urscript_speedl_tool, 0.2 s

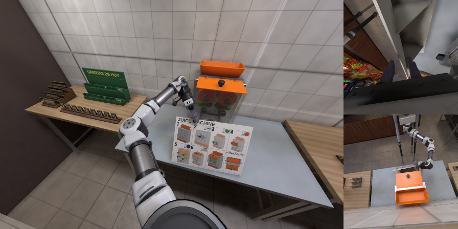R 144 449 487, 44 73 -52, 18 50 85, 35. Base. Camera 718, 0 65 76, 100 0 0

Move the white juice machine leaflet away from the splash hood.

speedl(in_tool([0.044, -0.104, -0.084, -0.27, 0.10, 0.01]), a=5)
rq_move(174)
set_base([0.000, 0.000, 0.00])
